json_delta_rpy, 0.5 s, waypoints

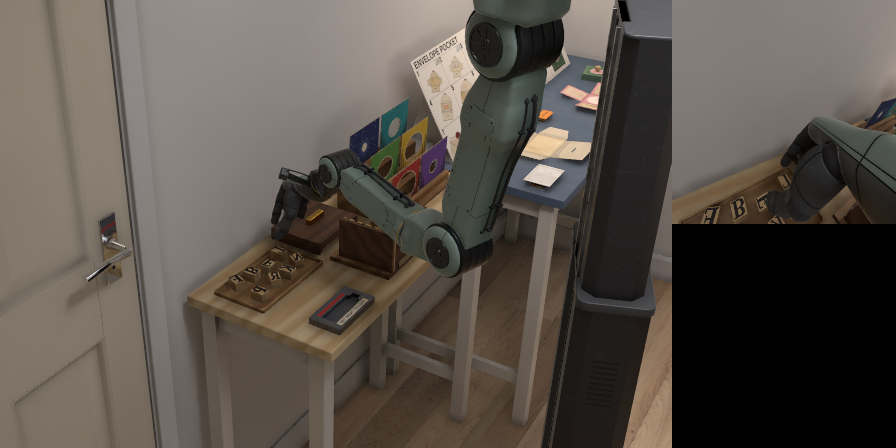R 547 -360 121, 42 12 -90, 34 -94 3, 26, tips 20 24 149, 20 84 150, 8 52 88, -13 49 78. Base. Camera 80 1403 1181, 16 -85 -50, -98 -19 1

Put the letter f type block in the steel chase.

{"arm": {"position": {"x": 46.3, "y": 69.7, "z": -44.1}, "rotation": {"roll": 4.2, "pitch": -6.3, "yaw": 21.8}, "grip": 0.20, "thumb": {"thumb_x": 0.0, "thumb_y": 3.5, "thumb_z": 0.0}, "index": {"index_x": -1.0, "index_y": 1.1, "index_z": -0.3}, "middle": {"middle_x": 0.0, "middle_y": 0.0, "middle_z": 1.0}, "ring": {"ring_x": 0.0, "ring_y": 0.0, "ring_z": 1.0}}}
